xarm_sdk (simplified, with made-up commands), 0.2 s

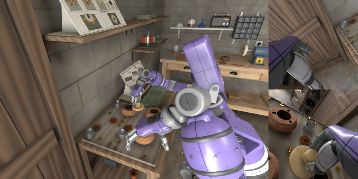R 521 -192 982, -1 0 -100, 42 91 0, 27, tips 16 23 124, 24 66 125, 6 64 126, -10 43 56. L 370 350 1202, 0 0 -100, -100 0 0, 96, tips 15 12 123, 21 -106 124, 4 -106 125, -13 -107 122. Base. Camera 336 680 1592, 20 -85 -49, -98 -22 -2
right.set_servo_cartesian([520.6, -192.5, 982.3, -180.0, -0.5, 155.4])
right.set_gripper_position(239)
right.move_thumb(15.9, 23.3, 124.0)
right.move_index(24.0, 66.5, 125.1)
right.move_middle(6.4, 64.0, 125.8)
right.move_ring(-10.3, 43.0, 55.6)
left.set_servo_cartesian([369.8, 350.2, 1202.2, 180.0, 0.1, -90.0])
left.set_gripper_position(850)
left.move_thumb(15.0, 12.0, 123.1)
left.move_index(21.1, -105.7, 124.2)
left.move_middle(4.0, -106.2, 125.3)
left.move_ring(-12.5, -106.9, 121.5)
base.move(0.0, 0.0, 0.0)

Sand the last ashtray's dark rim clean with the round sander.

right.set_servo_cartesian([575.2, -196.5, 980.4, -179.9, 0.0, 155.4])
right.set_gripper_position(107)
right.move_thumb(17.3, 49.2, 116.0)
right.move_index(21.4, 54.4, 121.1)
right.move_middle(5.8, 52.1, 121.2)
right.move_ring(-10.2, 42.2, 55.9)
left.set_servo_cartesian([369.6, 350.2, 1202.2, 180.0, 0.0, -90.0])
